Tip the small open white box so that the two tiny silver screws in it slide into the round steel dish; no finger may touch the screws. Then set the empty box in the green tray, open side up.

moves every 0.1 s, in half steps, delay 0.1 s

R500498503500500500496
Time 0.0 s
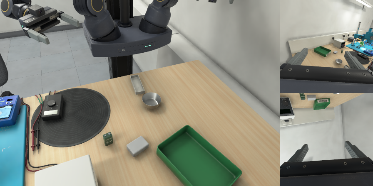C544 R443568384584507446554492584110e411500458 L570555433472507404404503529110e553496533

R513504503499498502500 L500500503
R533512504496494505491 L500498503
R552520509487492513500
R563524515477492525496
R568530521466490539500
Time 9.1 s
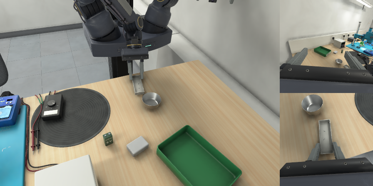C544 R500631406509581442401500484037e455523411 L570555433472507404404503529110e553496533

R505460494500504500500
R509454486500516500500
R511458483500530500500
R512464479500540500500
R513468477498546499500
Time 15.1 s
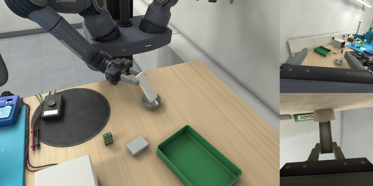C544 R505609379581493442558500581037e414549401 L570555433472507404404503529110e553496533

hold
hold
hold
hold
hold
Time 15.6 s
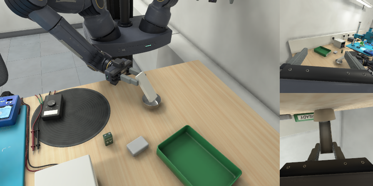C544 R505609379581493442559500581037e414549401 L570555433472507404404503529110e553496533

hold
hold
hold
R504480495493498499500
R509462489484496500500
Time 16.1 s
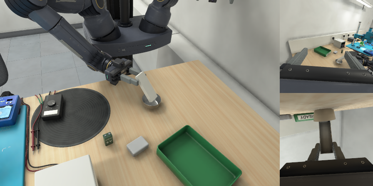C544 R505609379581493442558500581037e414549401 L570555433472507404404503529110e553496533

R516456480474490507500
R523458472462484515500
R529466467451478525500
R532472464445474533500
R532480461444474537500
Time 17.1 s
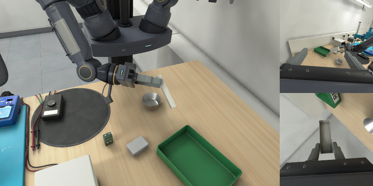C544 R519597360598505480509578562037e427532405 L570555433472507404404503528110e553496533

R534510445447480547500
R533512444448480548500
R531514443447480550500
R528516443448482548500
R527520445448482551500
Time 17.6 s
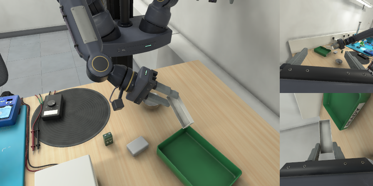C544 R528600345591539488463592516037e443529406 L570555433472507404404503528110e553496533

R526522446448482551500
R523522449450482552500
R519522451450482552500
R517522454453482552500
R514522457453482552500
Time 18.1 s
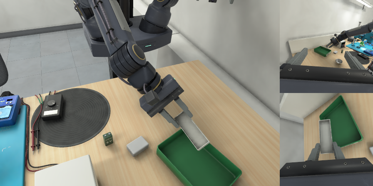C544 R535607330566571475426557465037e463531408 L570555433472507404404503528110e553496533

R513522459457482550500
R511522465462484544500
R507524469470486537500
R507524475477488528500
R507524482485492519500
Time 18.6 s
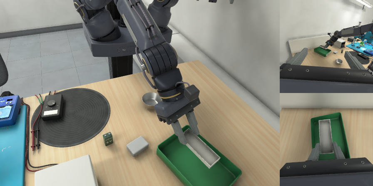C544 R538613319540581457420508441037e482538412 L570555433472507404404503528110e553496533

R503524490491496508500
R501514496
R498504499500500500500
hold
hold
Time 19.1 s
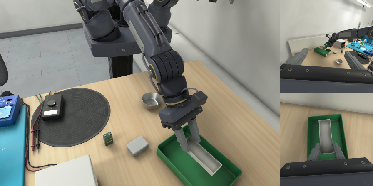C544 R539617317536581454421500439037e486543411 L570555433472507404404503529110e553496533

R499514502
R499528502
R497538500
R497540500e508524496
R499538502
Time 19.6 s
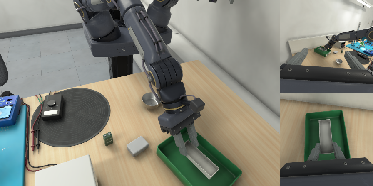C544 R539623317536581454421500439037e486546410 L570555433472507404404503529110e553496533

R500532503
R499522502
R497516503
hold
hold
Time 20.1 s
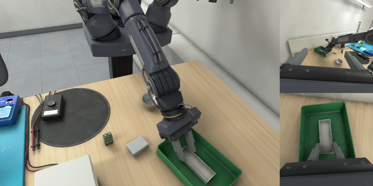C544 R539630317536581454421500439037e487550409 L570555433472507404404503529110e553496533

hold
R497498500500500500523
hold
hold
hold
hold
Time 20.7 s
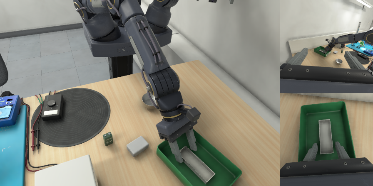C544 R539630317536581454421500439059e487550409 L570555433472507404404503529110e553496533

hold
R497486503
R497466507
R493442518
R492420529
R492408542
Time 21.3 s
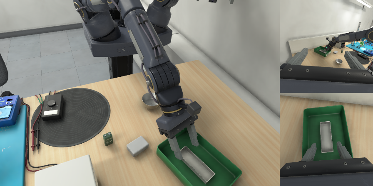C544 R539624319536581454421500439060e487545411 L570555433472507404404503529110e553496533

R495412557
R497426564
R500442564
R501460555
R503474541
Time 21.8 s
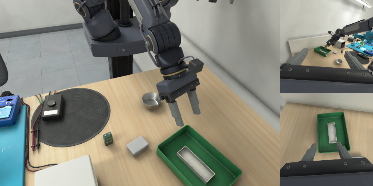C544 R538604333537581454421500439060e484524424 L570555433472507404404503529110e553496533

R501488524
R498494512
R497498503
hold
hold
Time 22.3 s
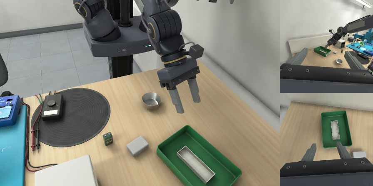C544 R538600339536581454421500439060e484519429 L570555433472507404404503529110e553496533

hold
hold
hold
hold
hold
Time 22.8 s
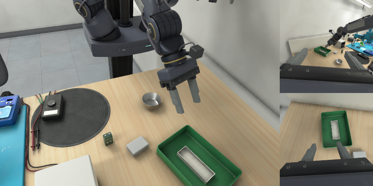C544 R538600339536581454421500439060e484520429 L570555433472507404404503529110e553496533

hold
hold
hold
hold
hold
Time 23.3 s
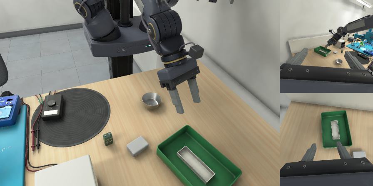C544 R538600339536581454421500439060e484520429 L570555433472507404404503529110e553496533

done
